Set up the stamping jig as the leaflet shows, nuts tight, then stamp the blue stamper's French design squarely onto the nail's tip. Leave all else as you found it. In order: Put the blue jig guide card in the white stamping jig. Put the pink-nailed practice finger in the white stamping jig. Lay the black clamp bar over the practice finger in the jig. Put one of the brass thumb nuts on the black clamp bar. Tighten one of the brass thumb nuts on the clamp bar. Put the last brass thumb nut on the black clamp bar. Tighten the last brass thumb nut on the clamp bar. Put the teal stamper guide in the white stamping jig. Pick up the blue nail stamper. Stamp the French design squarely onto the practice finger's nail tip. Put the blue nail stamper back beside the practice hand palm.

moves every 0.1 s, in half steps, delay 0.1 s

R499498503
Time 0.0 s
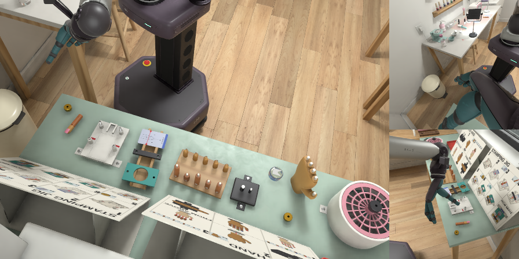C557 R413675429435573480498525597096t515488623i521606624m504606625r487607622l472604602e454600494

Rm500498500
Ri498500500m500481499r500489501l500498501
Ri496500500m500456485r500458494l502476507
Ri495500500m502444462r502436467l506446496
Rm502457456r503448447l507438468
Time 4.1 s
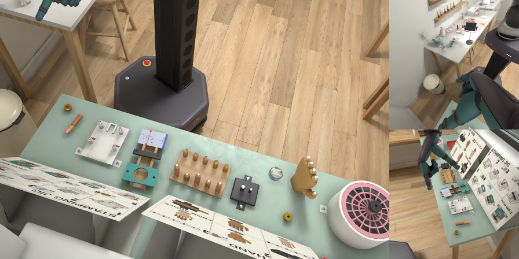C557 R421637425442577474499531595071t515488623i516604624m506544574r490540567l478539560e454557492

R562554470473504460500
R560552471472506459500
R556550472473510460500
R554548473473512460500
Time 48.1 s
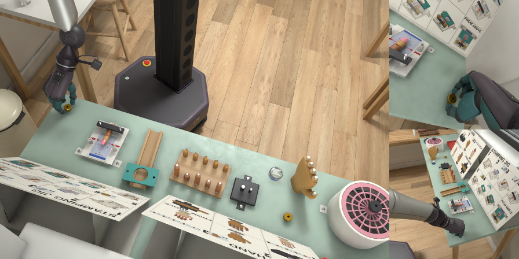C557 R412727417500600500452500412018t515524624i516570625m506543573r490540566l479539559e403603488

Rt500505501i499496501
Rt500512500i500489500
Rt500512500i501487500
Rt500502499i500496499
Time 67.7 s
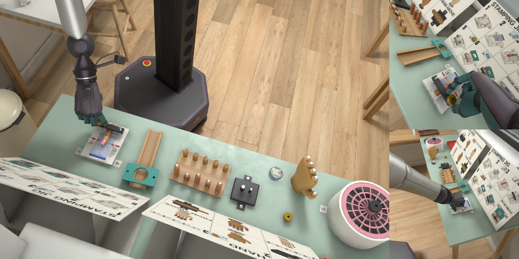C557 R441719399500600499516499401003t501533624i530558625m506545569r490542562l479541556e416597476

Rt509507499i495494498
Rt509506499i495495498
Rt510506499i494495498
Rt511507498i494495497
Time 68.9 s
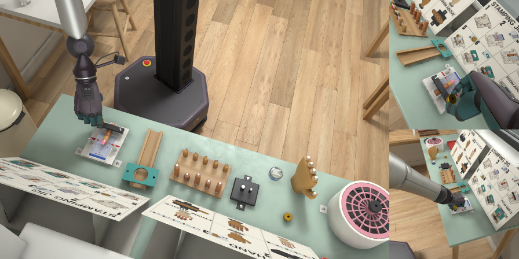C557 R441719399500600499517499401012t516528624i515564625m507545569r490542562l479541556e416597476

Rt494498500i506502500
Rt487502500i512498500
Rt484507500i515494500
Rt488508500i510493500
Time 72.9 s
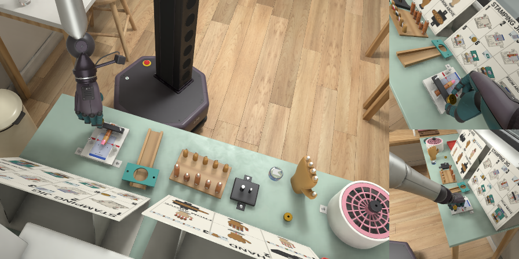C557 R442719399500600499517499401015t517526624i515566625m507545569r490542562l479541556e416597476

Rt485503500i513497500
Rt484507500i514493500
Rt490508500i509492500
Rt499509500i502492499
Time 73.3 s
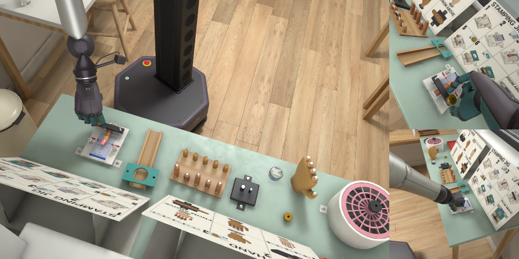C557 R442719399500600499517499401011t502529624i529563625m506545569r490542562l479541556e416597476

Rt506511499i496490498
Rt508511499i494490497
Rt509507499i495494498
Rt509506499
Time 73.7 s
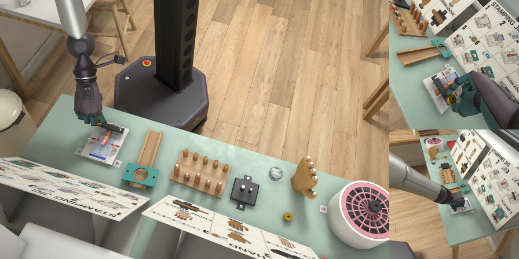C557 R441719399500600499516499401002t502534624i528557625m506545569r490542562l479541556e416597476

Rt510506499i495495498
Rt511507498i495495497
Rt511507498i493495497
Rt512508497i494494497
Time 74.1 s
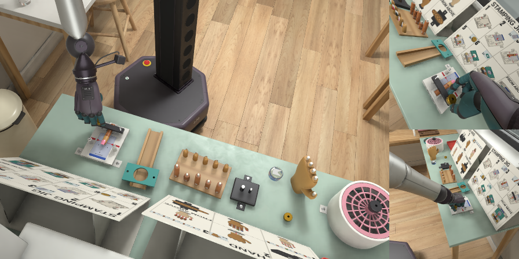C557 R441719399500600499517499401007t506531624i524560625m506545569r490542562l479541556e416597476

Rt511509497i494493497
Rt510510497i496491498
Ri498491498
Rt504499500i498502500
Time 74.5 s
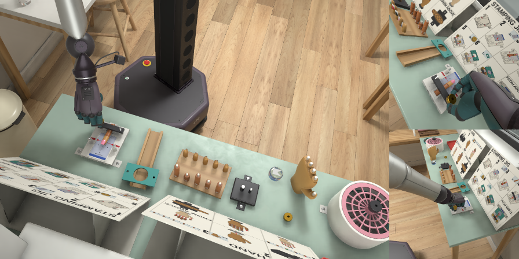C557 R441719399500600499517499401011t515529624i516563625m506545569r490542562l479541556e416597476

Rt503496500i499505500
Rt501496500
Rt495498500i504503500
Rt488502500i511499500
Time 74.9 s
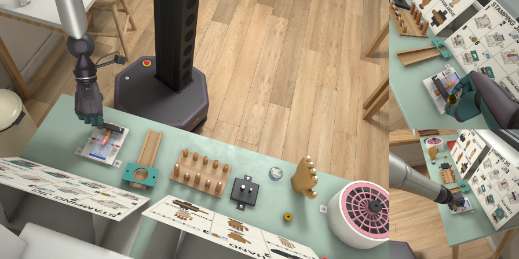C557 R442719399500600499517499401016t517525624i515567625m506545569r490542562l479541556e416597476

Rt484506500i515495500
Rt487508500i512493500
Rt495508499i504492499
Rt503510499i497490498
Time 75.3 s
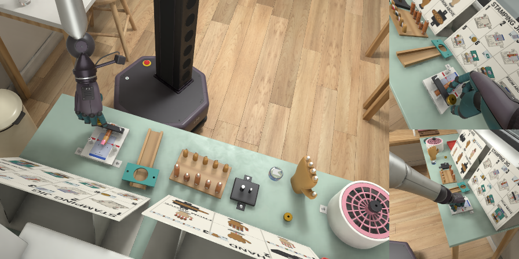C557 R442719399500600499517499401008t500531625i531562625m506545569r490542562l479541556e416597476

Rt508511498i494489497
Rt509507499i495493498
Rt509506499
Rt510506499i495495498
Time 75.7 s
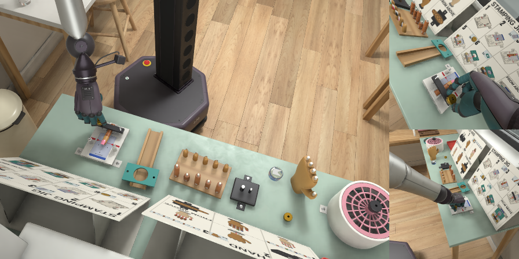C557 R441719399500600499516499401003t502534624i528558625m506545569r490542562l479541556e416597476

Rt510507499i495495498
Rt511507498i494495497
Rt512508498i494494497
Rt512509497i494493497
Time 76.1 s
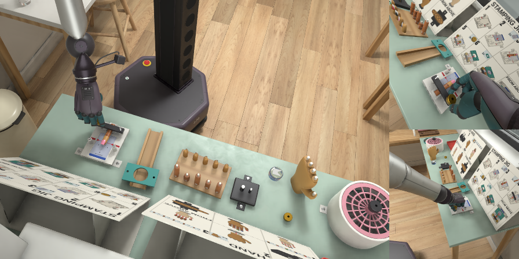C557 R441719399500600499517499401008t507530624i523561625m506545569r490542562l479541556e416597476

Rt511510497i495492497
hold
Rt504500499i497501500
Rt503497499i499504500
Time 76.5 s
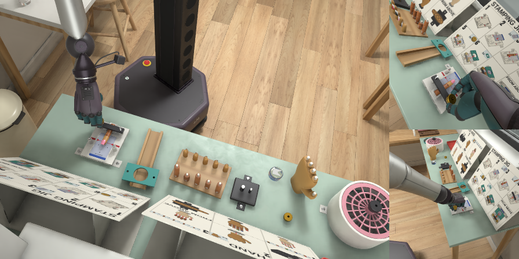C557 R441719399500600499517499401011t515529625i516563625m506545569r490542562l479541556e416597476

Rt502496499i499505500
Rt498497500i502504500
Rt490500500i508501500
Rt485504500i514496500
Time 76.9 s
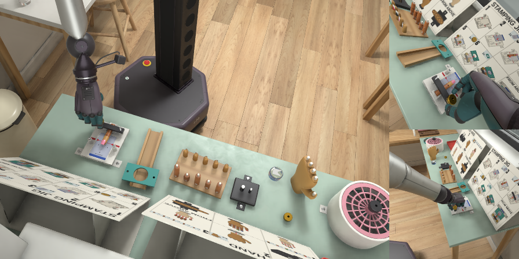C557 R442719399500600499517499401017t516525624i516568625m506545569r490542562l479541556e416597476

Rt485507500i514493500
Rt492508500i508492500
Rt501510500i500491499
Rt507511499i495490497
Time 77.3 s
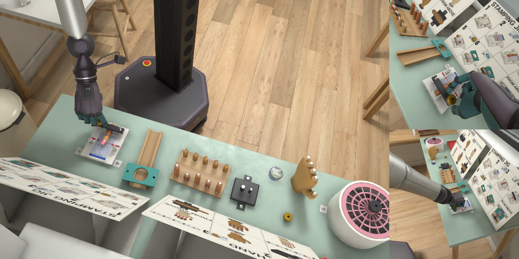C557 R442719399500600499517499401007t500532624i531561625m506545569r490542562l479541556e416597476

Rt508510499i494490497
Rt509507499i496494498
Rt509506499i495495498
Rt510506499i494495498
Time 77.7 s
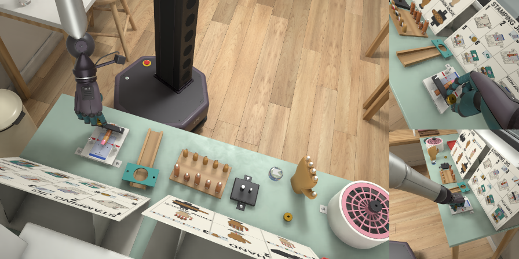C557 R441719399500600499516499401003t503533624i528557625m506545569r490542562l479541556e416597476

Rt511507498i494495497
Rt512508498i494494497
Rt511509497i494493497
Rt510510497i494492497
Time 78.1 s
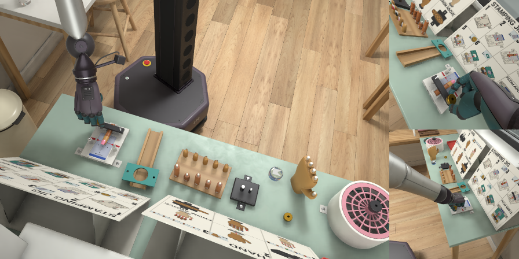C557 R441719399500600499517499401009t509530625i522561625m506545569r490542562l479541556e416597476

Rt509511497
hold
Rt504499499i499503500
Rt503496499i499505500
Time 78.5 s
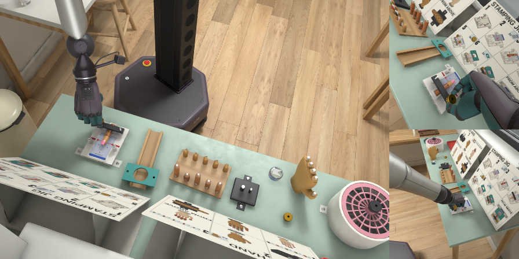C557 R441719399500600499517499401011t516529625i516563625m506545569r490542562l479541556e416597476

Rt500496499i500505500
Rt493498500i505503500
Rt486502500i512498500
Rt484506500i515494500
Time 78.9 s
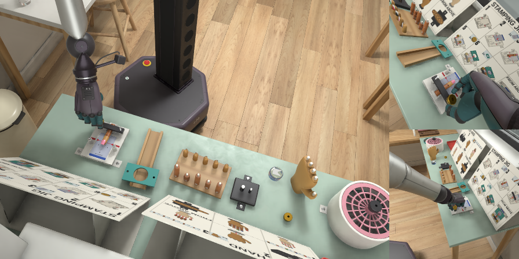C557 R442719399500600499517499401017t513525624i518568625m506545569r490542562l479541556e416597476

Rt489508500i511492500
Rt497509500i503492499
Rt505511499i496490498
Rt508511499i493490497
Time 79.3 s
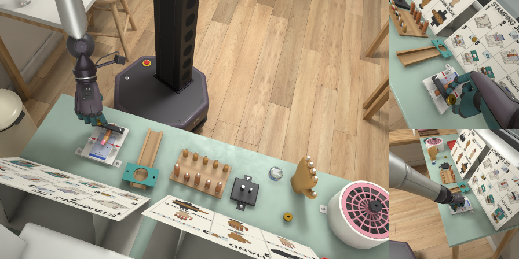C557 R442719399500600499517499401004t500533624i530559625m506545569r490542562l479541556e416597476

Rt509507500i495493499
Rt509506499i496494498
Rt510506499i496495498
Rt511507498i495495497
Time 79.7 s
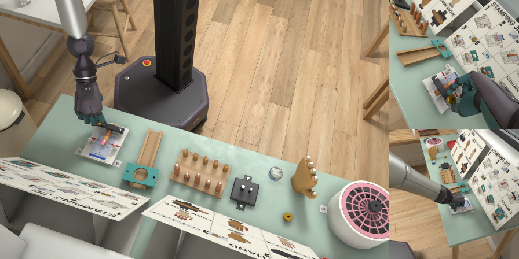C557 R441718399500600499517499401004t503533624i527558625m506545569r490542562l479541556e416597476

Rt512507498i494495497
Rt512508497i494494497
Rt511509497i494493497
Rt510510497i495492497
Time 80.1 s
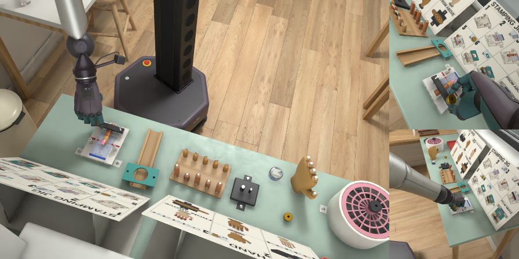C557 R441719399500600499517499401009t510529624i521562625m506545569r490542562l479541556e416597476

Ri497491498
Rt504500499i497502500
Rt503497499i499504500
Rt502496500i499505500
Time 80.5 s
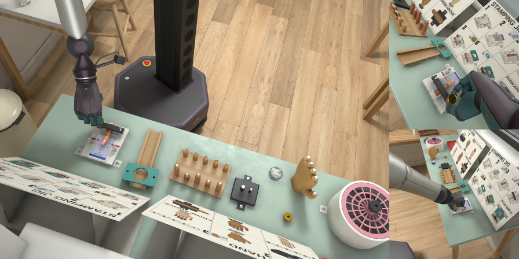C557 R441719399500600499517499401012t516528624i515564625m506545569r490542562l479541556e416597476

Rt496497500i503503500
Rt489500500i510500500
Rt484505500i514495500
Rt486507500i513493500
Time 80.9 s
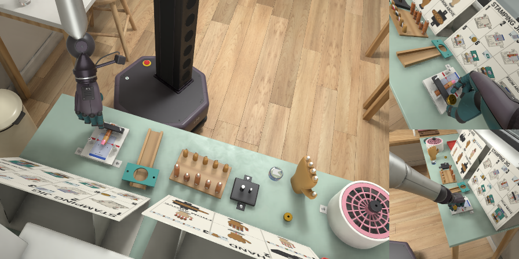C557 R442719399500600499517499401016t510525624i521567625m506545569r490542562l479541556e416597476

R499500503t494509500i506492499
Rt502510500i499491499
Rt508511499i495490498
Rt510508499i495492498
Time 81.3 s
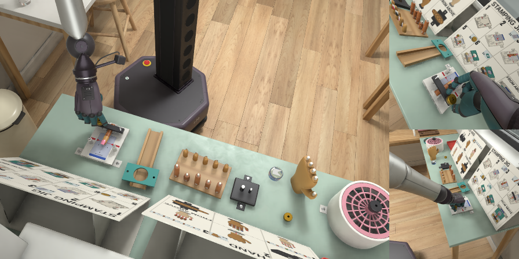C557 R441719399500600499516499401003t501534624i529557625m506545569r490542562l479541556e416597476

Rt509506499i495494498
Rt509506499
Rt510507498i495495497
Rt511507498i494495497
